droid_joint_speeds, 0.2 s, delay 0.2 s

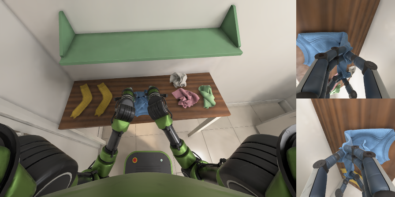R joints -36 -7 131 -35 -56 -143, 506 -7 929, 57 17 -81, -82 0 -58, 0, tips 0 -9 146, 12 4 145, -12 4 147. L joints -27 -13 137 -35 -56 -142, 496 101 929, 59 -6 -81, 81 14 58, 0, tips 0 8 145, 12 -7 146, -12 -6 147. Torso joints 540. Base. Camera 100 0 1531, 52 0 -85, 0 -100 0

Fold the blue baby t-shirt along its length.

[-0.08, -0.16, 0.04, -0.02, -0.08, 0.10, 1.00, 0.000, 0.000, 0.000, 0.000, 0.000, 0.000, 0.000, 0.000, 0.000, -0.12, -0.14, 0.01, -0.03, -0.08, 0.07, 1.00, 0.000, 0.000, 0.000, 0.000, 0.000, 0.000, 0.000, 0.000, 0.000, 0.000, 0.000, 0.000, 0.00]
